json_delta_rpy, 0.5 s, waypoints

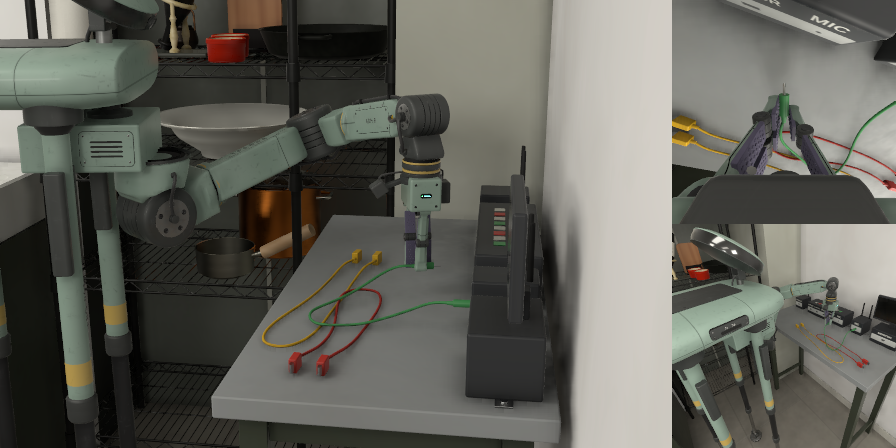R 687 -105 943, 0 0 -100, 11 -99 0, 11. Base. Camera 537 -1602 1426, 1 96 -27, 100 -1 -1

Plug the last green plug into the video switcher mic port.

{"arm": {"position": {"x": 40.6, "y": -15.3, "z": -11.0}, "rotation": {"roll": -0.1, "pitch": -0.1, "yaw": -16.5}, "grip": 0.00}, "base": {"forward": -0.6, "left": -0.2, "turn_left": 0.0}}
